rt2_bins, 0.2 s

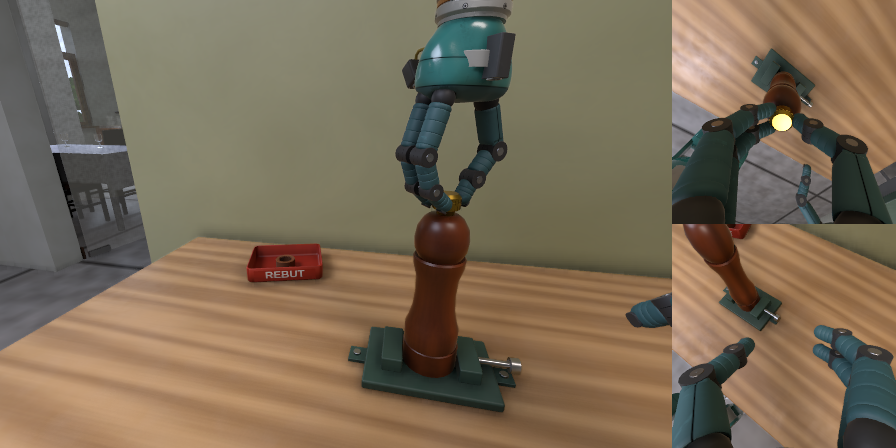R 474 -148 163, 47 46 -75, 70 -72 0, 66, tips 0 -42 146, 12 41 146, -12 41 146. L 521 27 219, 0 0 -100, 66 -75 0, 16, tips 0 17 144, 12 -16 146, -12 -16 146. Base. Head 20 19. Camera 196 31 292, 89 32 -33, 34 -94 0

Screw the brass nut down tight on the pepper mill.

0 128 128 128 128 128 128 121 128 128 128 128 128 128 128 128 128 128 128 128 128 128 126 252 128 128 128 128 128 128 128 128 128 128 128 128 128 128
